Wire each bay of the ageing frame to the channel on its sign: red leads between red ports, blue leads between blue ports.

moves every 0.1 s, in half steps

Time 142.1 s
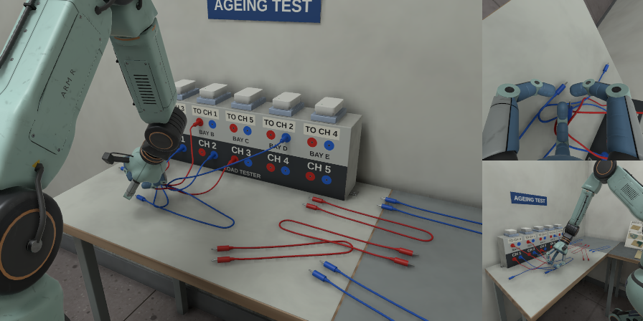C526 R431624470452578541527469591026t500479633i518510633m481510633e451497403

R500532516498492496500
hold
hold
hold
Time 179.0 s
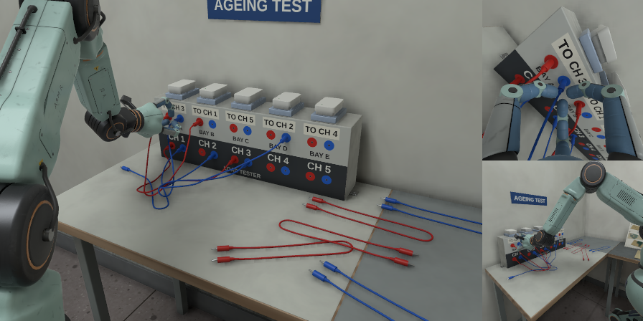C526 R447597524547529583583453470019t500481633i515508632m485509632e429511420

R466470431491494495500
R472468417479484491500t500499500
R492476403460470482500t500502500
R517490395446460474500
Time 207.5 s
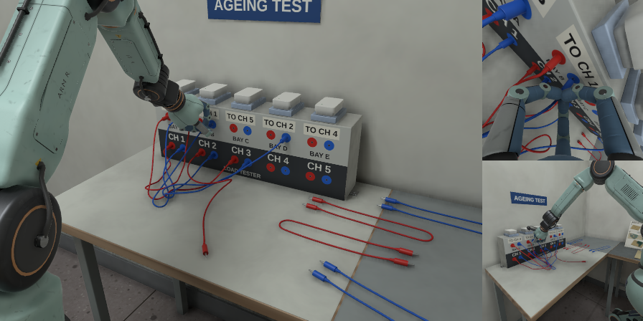C526 R474600512540569560591464480000t500491633i505503631m492506634e443500408

hold
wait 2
R503500500511498493500t500511492i489494491m514490487
R504502501523496485500t500512491i487493490m515490486
R502502504527496483500i487493489m516489486
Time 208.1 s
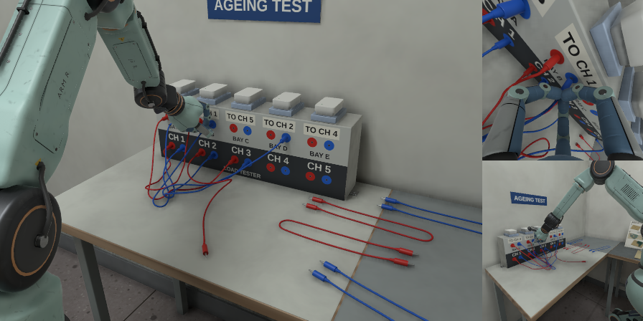C526 R474600512543562566590461479000t500491633i505503631m492506634e443500409

R502500507527496483500t500513490i486492488m517489484
R504500508527496483500
R504500508527496483500t500515489i485491486m519488482
R504500508528496482500t500516488i483490484m520487480
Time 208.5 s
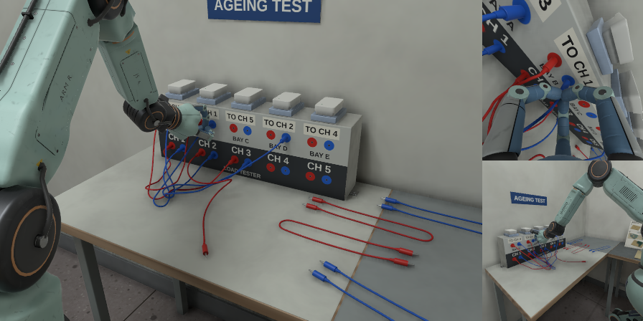C526 R474599513547543577585455474000t500491633i505503631m492506634e443503412

R505500509527496483500t500517487i482490483m521486479
R507500511516496490500i482490482
R510498513507498495500
R513496519
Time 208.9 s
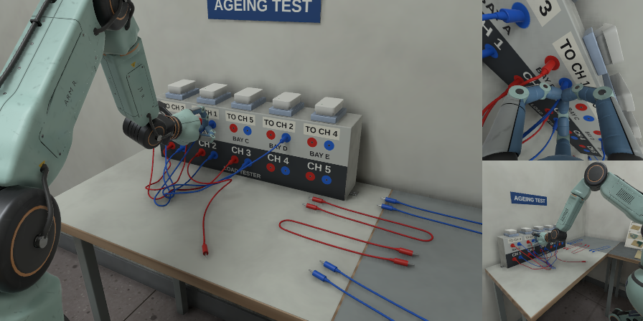C526 R474599513547530583583452470001t500491633i505503631m492506634e443507415

R515496523
R517496527
R518496528
R518496528
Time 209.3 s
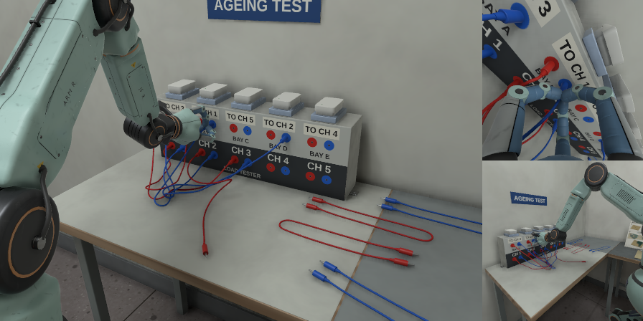C526 R474599514547530583583452471001t500490632i504503630m491506633e443507415

hold
hold
R508498509
R500498497
R499498494
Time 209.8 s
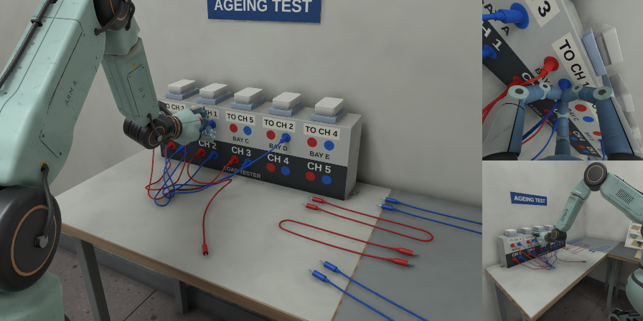C526 R474599514547529583583452470001t500491633i504503631m491506634e443507415

hold
Rt500516488i484491485m521487480
Rt500517486i483490482m523486477
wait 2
R500498500t500515488i485491485m520487480
R500500500t500506493i495497493m510493489
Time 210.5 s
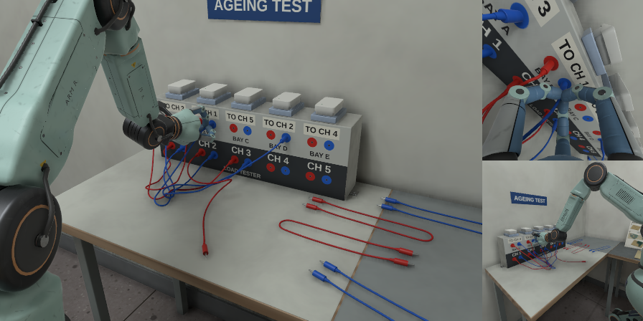C526 R474599514547529583582452470000t500491634i504503631m491506634e443507415

Rt500495498i507504500m498500497
R497498495t500496499i508504501m497501498
R485486472t500487502i514508503m489505500
R474476447500502500500t500490501
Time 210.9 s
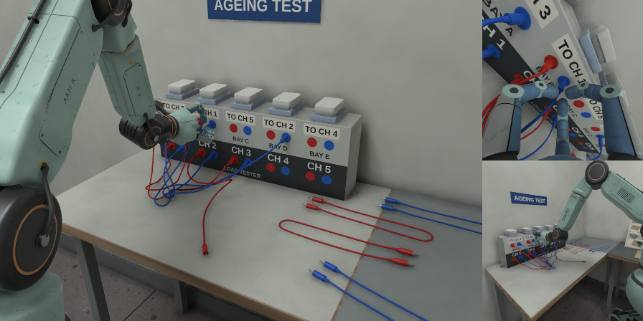C526 R472597510547529583582452470017t500482633i514508632m486508632e443505414

R470468420496506502500t500494500i507504501m493504500
R478464404492512501500m498501500
R518474400486524499500
R556488401480536499500
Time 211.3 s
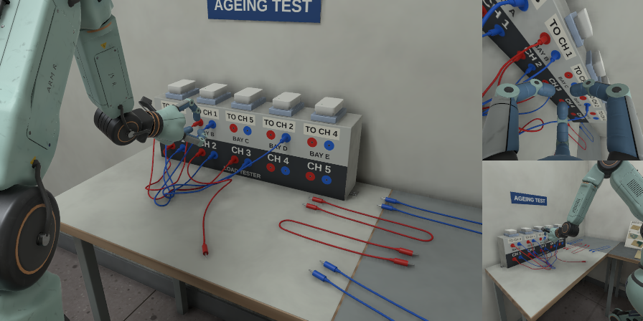C526 R471591492555533576579450465026t500479633i518510633m481510632e439493402

R582500410479542501500
R594506417480544502500
R601510422483544502500
R604512428486546504500
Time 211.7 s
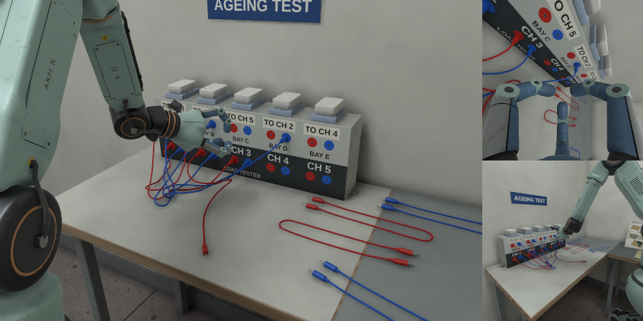C526 R491592472575543551566445450026t500479633i518511633m482510632e442490396

R607516433486548507500
R609520437488548508500
R611522438491548508500
R612522442495548509500
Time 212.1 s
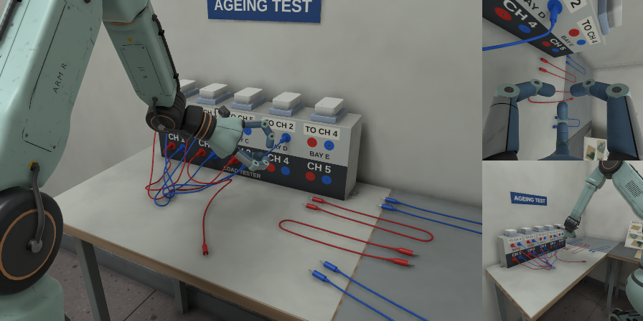C526 R515596457584550519549443434026t500479633i518511633m482510632e450492397

R613524445497546510500
R614528447498546512500
R616530448503546513500
R619532450505546512500
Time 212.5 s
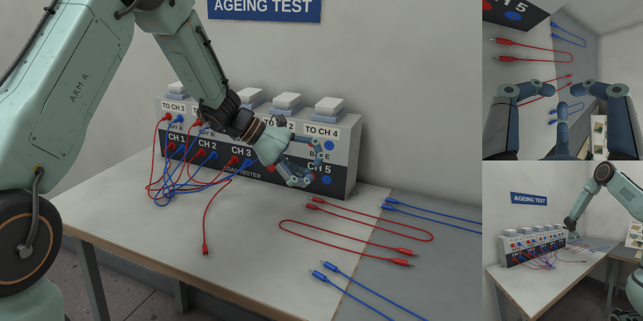C526 R542603442580559486525447419026t500479633i518511633m482510632e461499401

R618534452508544512500
R614536454513540513500
R615540455517538511500
R611544457517536511500
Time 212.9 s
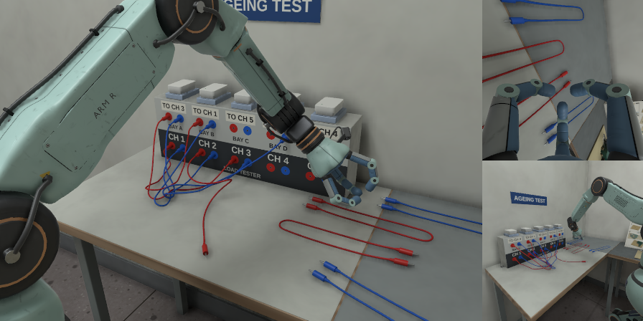C526 R567611431566568470503457410026t500479633i518511633m482510632e477511402

R603550460518532512500
R587554463521526512500
R558558468517518511500
R524554474509510508500
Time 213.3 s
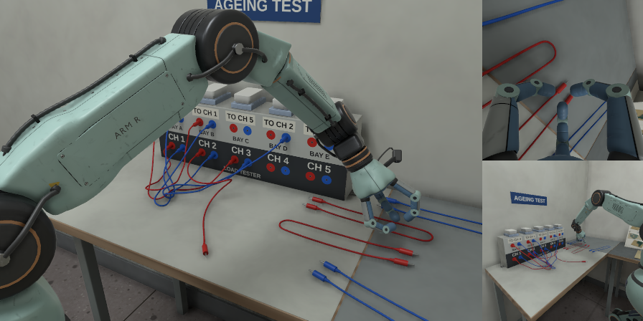C526 R583624423554578468490468406026t500479633i518511633m482510632e491525400

R506532487505504504500
hold
hold
hold
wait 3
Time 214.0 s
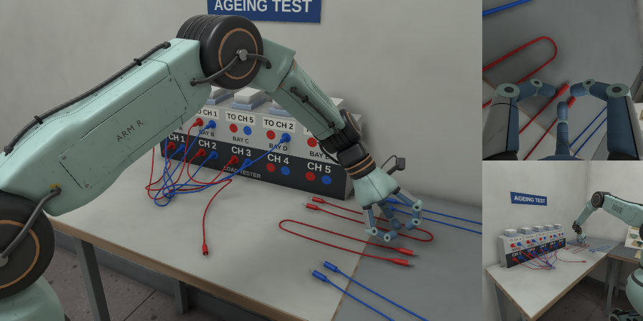C526 R583626422553579468489469405026t500479633i518511633m482510632e493527399

R500514490t500502499i498499499m502499499
R500526482t500506497i493496496m507496496
R499532479t500503499i497498498m503499498
R498530480t500506498i492496496m507496496
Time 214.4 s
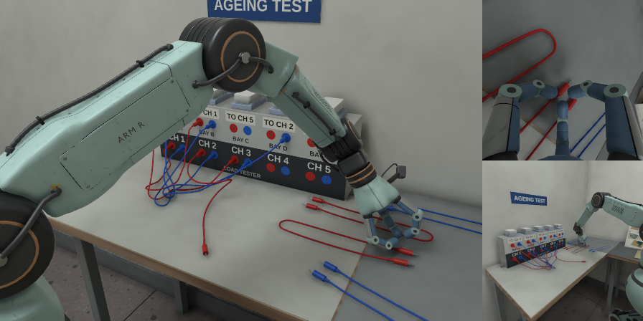C526 R583631419553579468489469405017t500483631i514508630m486508630e494528399

R497530487t500500501i499500501m501500501
R501526496t500498502i502501503m498501503
R500518500
R500514500t500496503m495502503
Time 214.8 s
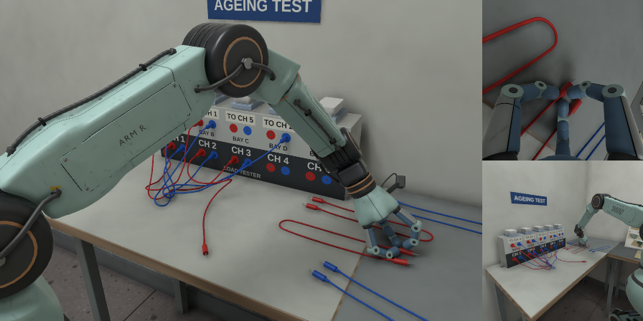C526 R582635418553579469489470405014t500485630i514508632m488508630e495530399

Rt500495503
Rt500502503i496497500m500499503
Rt500503502m501498502
Rt500504502i495497500
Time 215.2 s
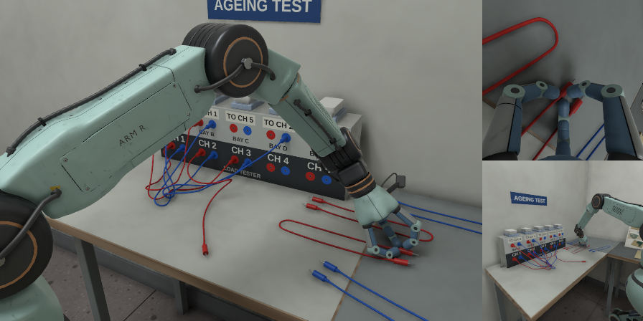C526 R582635418553579469489470405012t500487633i513507633m489509632e495530399

Rt500505500i495498500m503496501
Rt500505500i499500500
Rt500500499m500497501
Rt500503497i494496496m503496496
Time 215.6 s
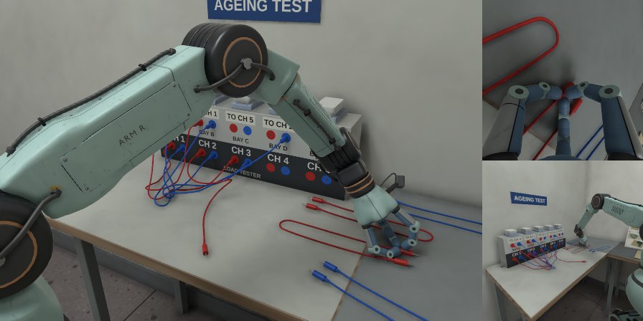C526 R582635418553579469489470405007t500490633i511507633m491508633e495530399

hold
Ri495497497m502496497
Ri497498499
hold
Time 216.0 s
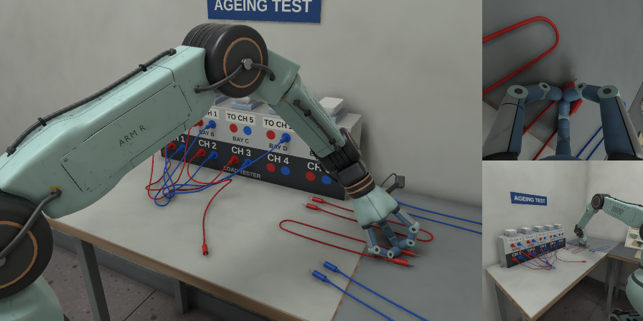C526 R582635418553579469489470405004t500490632i508505630m491508632e495530399

Rt500504498m503495497
hold
Rt500505497i497499500m505494496
R503508497
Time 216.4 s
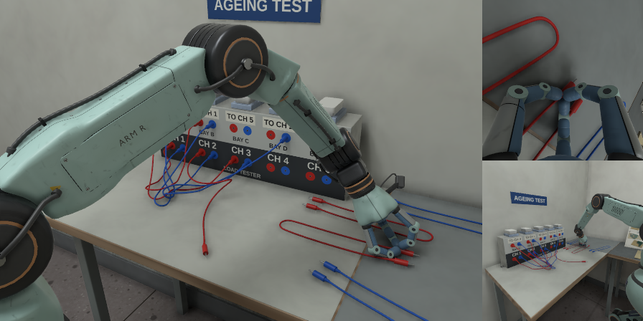C526 R582635418553579469489470405004t500491632i508505630m491508632e495530399

R501494496t500506496i496498499m506493494
R498474493498498499500
R489444491495490493500t500507495i494496496m508493493
R469426490489480488500t500507495i493496496m509493493
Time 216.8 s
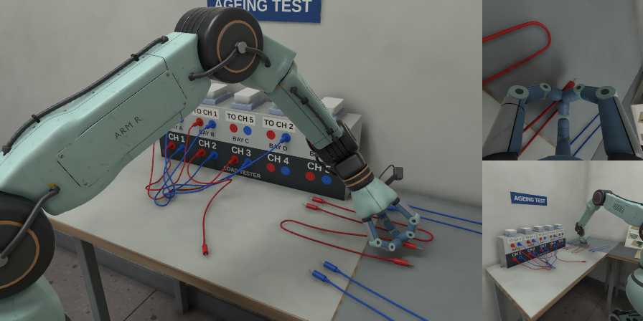C526 R581627416557576470494467406001t500491632i506504629m492507632e492524398

R433432499482462485500t500508495i493495495m510493492
R402448512477444484500i493495495m510492492
R387466526480434486500t500509494i492495494m511492491
R384482537488432493500t500510493i491494493m512491490
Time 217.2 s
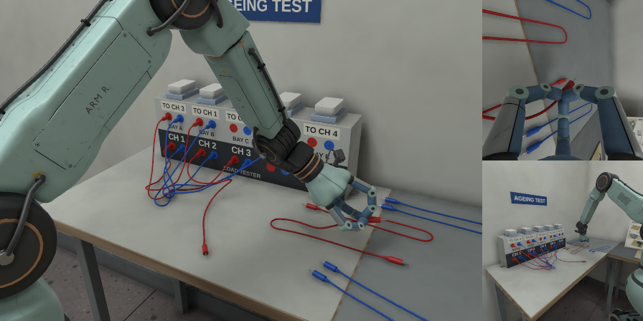C526 R560616421574566489528453416001t500491632i505504630m492507632e478505395

R386494543496432499500i490494493m513491489
R388502550499434504500t500511492i490493492m513490488
R395508558502436507500t500512492i489493491m514490487
R400510568504436511500t500512491i488493490
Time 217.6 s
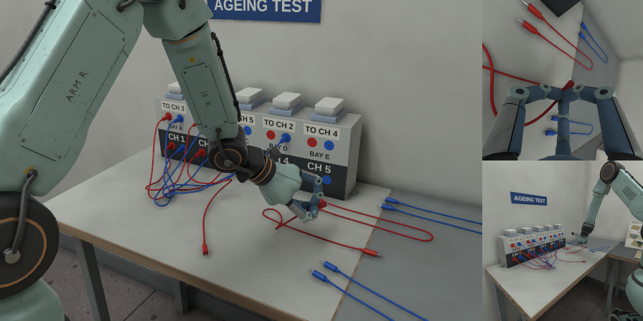C526 R538616432571567521562454436001t500492632i505504630m492507633e468496392

R405514577506438515500
R417516585506442515500
R431518596504444511500
R445516608504450508500
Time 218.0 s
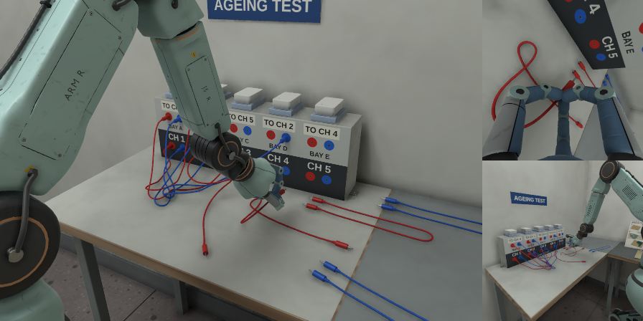C526 R517620454546572552589463472001t500492632i505504630m492507633e465495393

R465510614503468505500
R481504614503484503500
R490500603
R492498585
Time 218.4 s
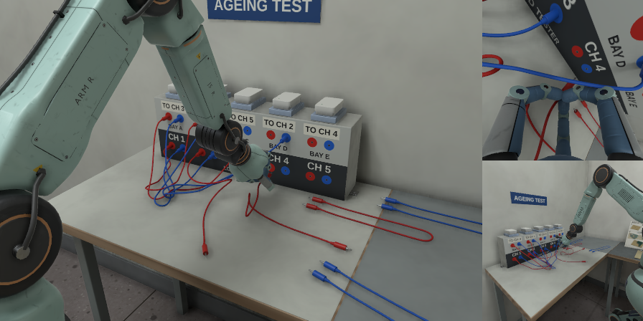C526 R513621477539572557592465481001t500492632i505504630m492507633e465501401

R492498566
R493500546t500509494i493495494m511492491
R497500526t500510493i491494493m512491490
R500500510t500511492i490493492m514490488
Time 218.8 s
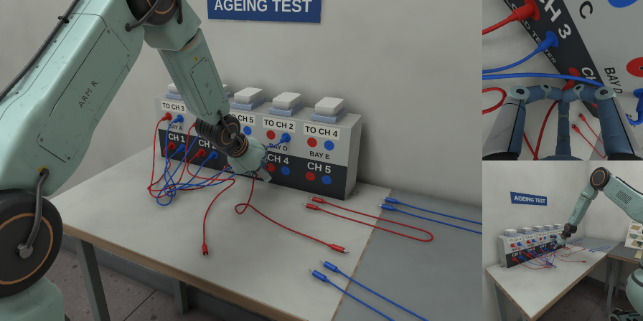C526 R512621485539572557592465481001t500492633i505504630m492507633e463504405

Rt500512491i488492490m515489486
hold
Rt500513491
hold
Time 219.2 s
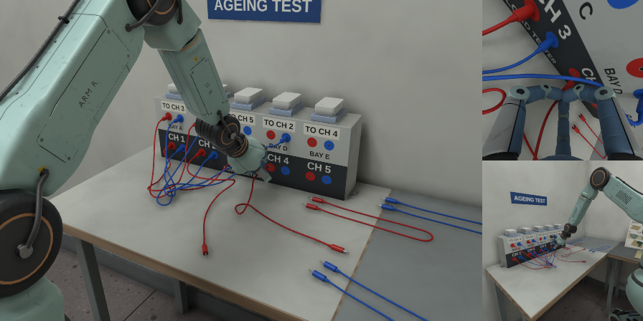C526 R512621486539572558592465481001t500492633i505504630m492507633e463505405

hold
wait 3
Rt500512491i489492490m514489487
Rt500509493i492494493m512491490
hold
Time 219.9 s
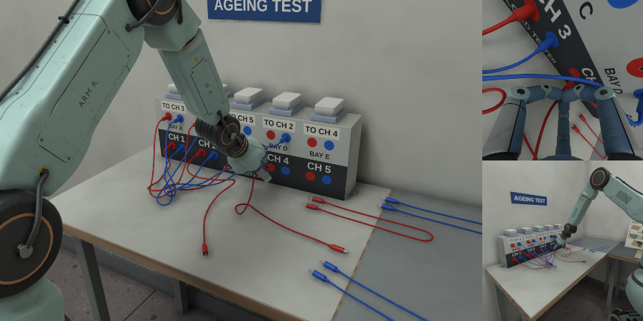C526 R512621486539572558592465481001t500492633i505504631m492507633e463505405

hold
hold
hold
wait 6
R498500490
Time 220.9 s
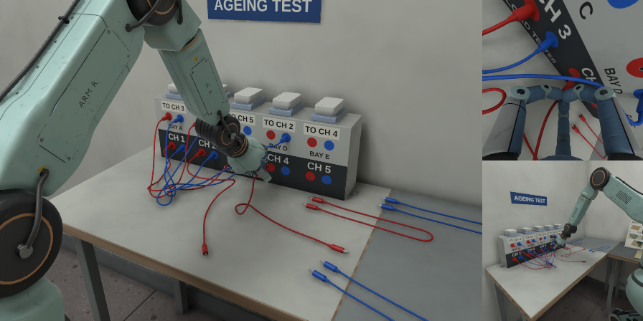C526 R512621486539572558592465481001t500492633i505504631m492507633e463505405

R493498484
R495498488
hold
R501500498499500502500
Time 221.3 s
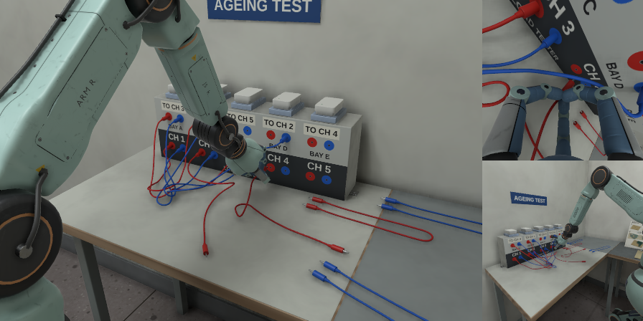C526 R511621483539572558592465481001t500492633i505504631m492507633e463503404

hold
R500500500
hold
hold
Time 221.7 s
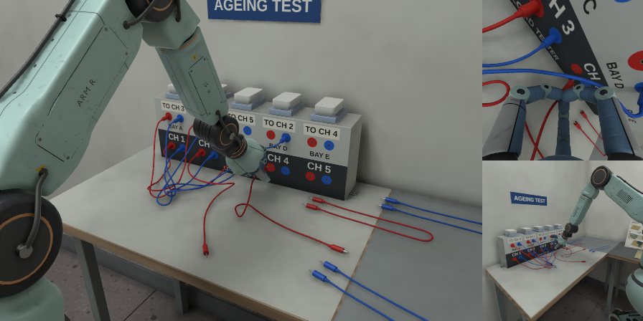C526 R511621483539572557592466481001t500492633i505504631m492507633e463503404

R501504508500498500500
R502506517501496498500
R502506520
R502506520501496498500t500510492i491493492m512491489
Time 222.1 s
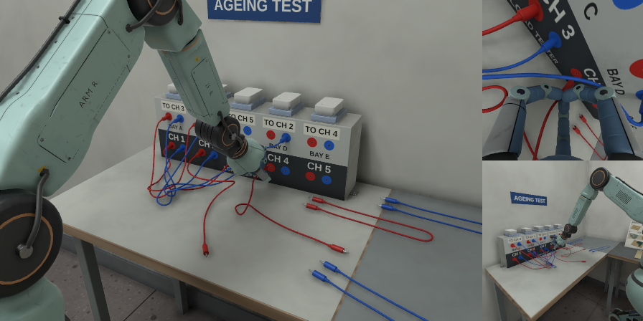C526 R511622486538572558592465482001t500492633i505504631m492507633e464505405

R505510512t500511492i489493491m514490488
R509510508t500512491i488492490m515489486
R510510503t500513490i487491489m516489485
R510510503
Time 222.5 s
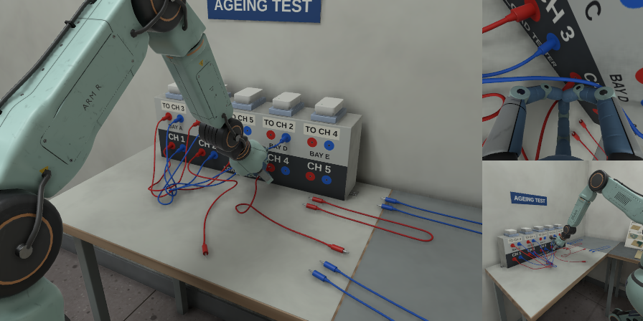C526 R513623488538571559592465483001t500492633i505504631m492507633e465507407

R509506508
R507502511
hold
hold
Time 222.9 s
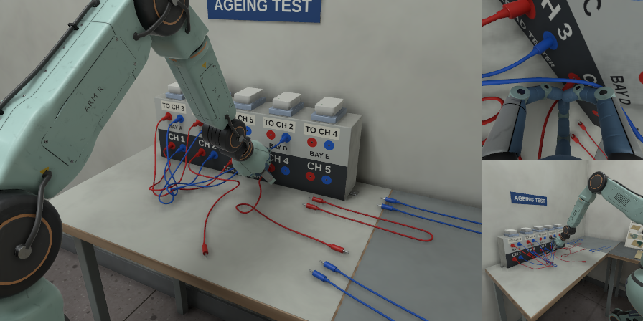C526 R514624489538571559592465484001t500492633i505504631m492507633e466509408

hold
R503502505511500493500
R505502507523498485500t500516487i484489485m519487481
R503502505527496483500i483489484m520486480
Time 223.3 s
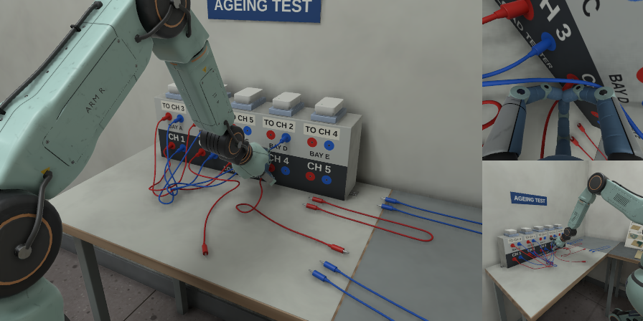C526 R514624489541564565590462481001t500492633i505504631m492507633e466510408

R503500505528496482500
R505498507530496483500t500517486i483489483
R504498508530496483500
R505498509530498483500
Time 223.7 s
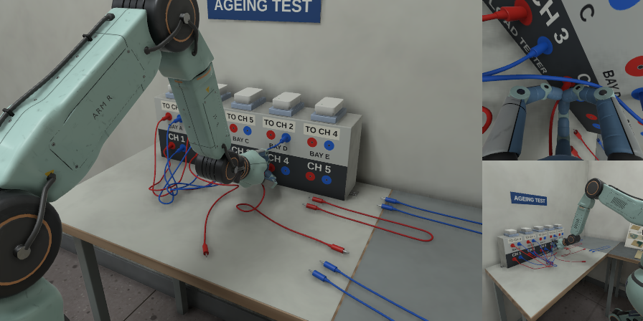C526 R515624490545546576587456476001t500492633i504504631m492507633e469516412

R506498508528498482500
R508498509519498487500
R511498515
R513496519503500500500
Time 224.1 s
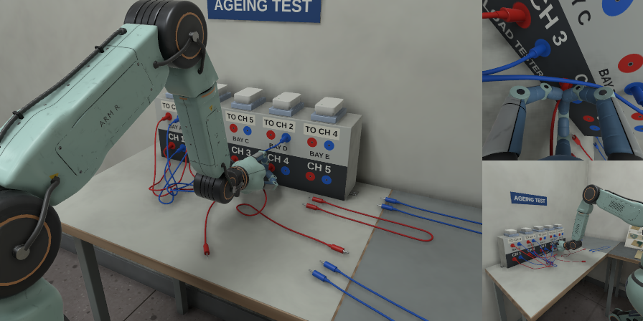C526 R515624491547530583582452471001t500492633i504504631m491507633e471522415

R516496524
R518496528
R520496529
R520496529
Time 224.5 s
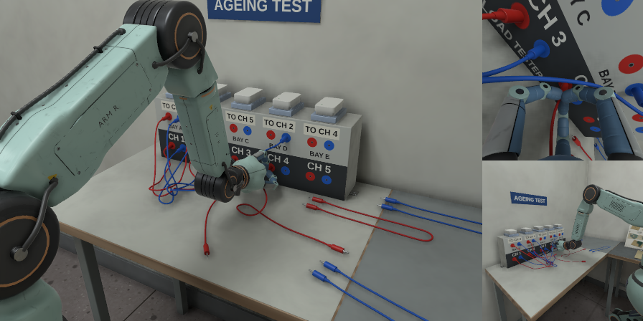C526 R515623491547531583583452471001t500491632i504504629m491507633e471522415

Ri484490486
hold
hold
R513496519
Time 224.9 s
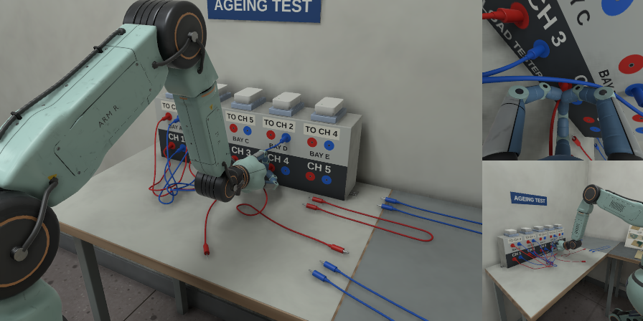C526 R515623491547531583583452471001t500491632i504503629m490506632e471522415

R508496512
R503496503
R501496496
R501496496
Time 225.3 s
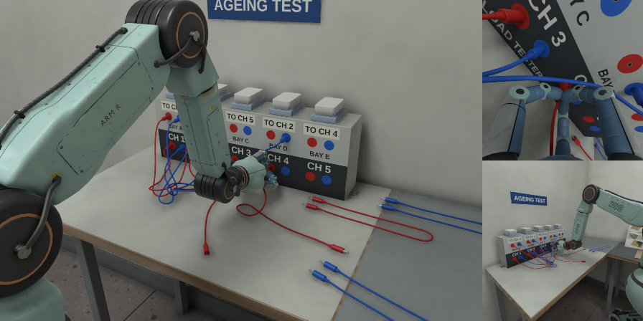C526 R515623491547530583583452470001t500491633i504503630m491506633e471522415

R500498497
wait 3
R500500500t500515487i486491486m519487481
Rt500506493i496496494m510493490
Rt500494499i508503501m498500497
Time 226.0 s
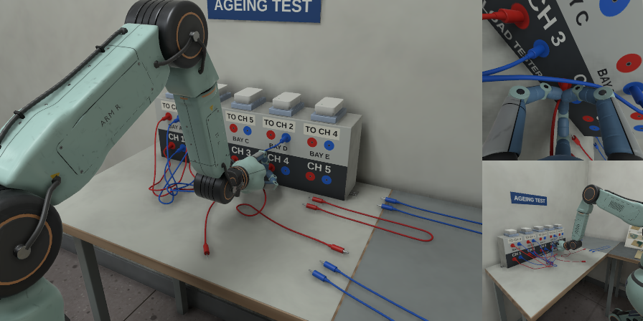C526 R515623491547529583583452470001t500491633i504503630m491506633e471522414

R498498493t500495499i508503502m497500499
R485486472t500487501i514507503m489505500
R471474447t500490500i510506502m490505501
R459462424t500494500m494504500
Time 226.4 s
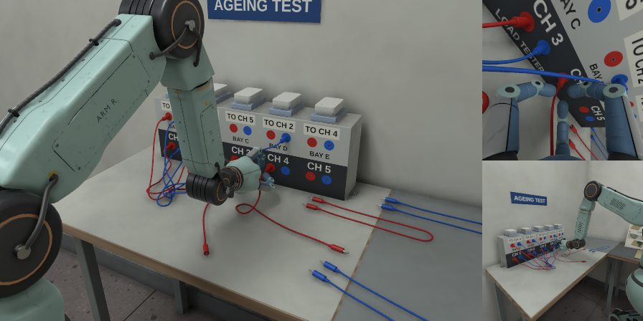C526 R510619483547530583583452470024t500479633i516509632m482510633e470518412

R453458409500498500500m498501500
R460458394499488504500
R479462387498478509500
R510472378497472513500
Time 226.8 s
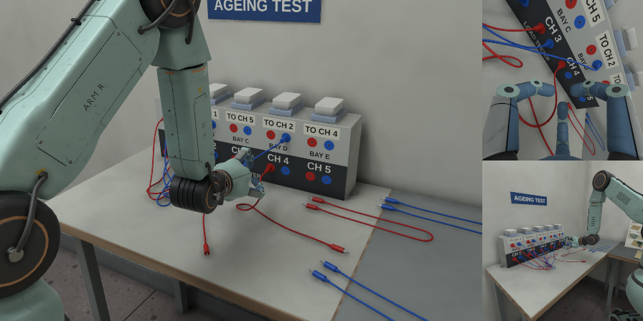C526 R503611460537532587587455480026t500479633i518510633m482511632e471505401

R535484376499470514500
R552492377497470513500
R558500382495470509500
R566504383495464503500
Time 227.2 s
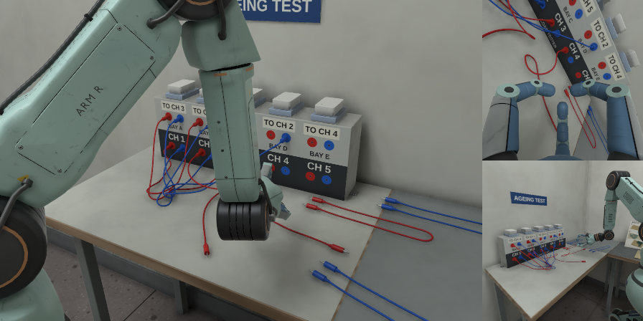C526 R513609434514536592593462501026t500479633i518511633m482511632e485501379

R572508385490456497500
R577514388482446488500
R580520394474438481500
R578526406465432476500
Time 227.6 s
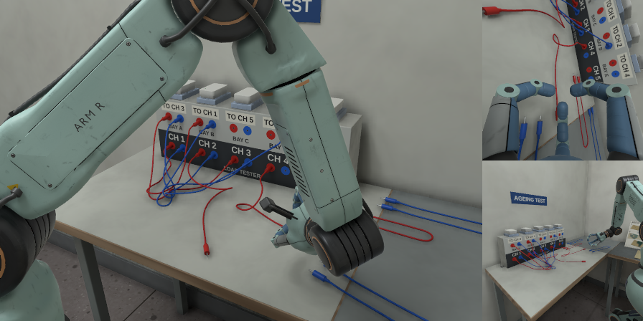C526 R528613410481550585579457543026t500479633i518511633m482511632e496505363

R572532422459430474500
R560536449458436476500
R551540472459442477500
R537544497470458483500
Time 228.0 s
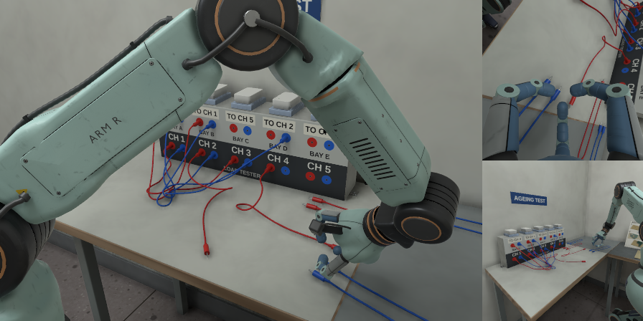C526 R538620400460573556547464580026t500479633i518511633m482511632e502512363

R525544510480472489500
R514528509491486495500
hold
hold
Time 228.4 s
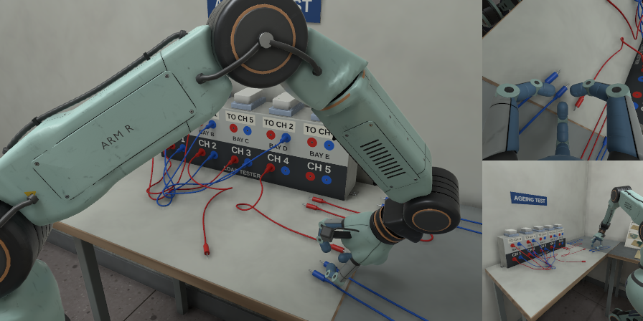C526 R541626401457579544534469589026t500479633i518511633m482511632e505518367

R500500500
hold
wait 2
R506514508t500503499i498499499m502499499
R511528515t500506497i493496496m507496496
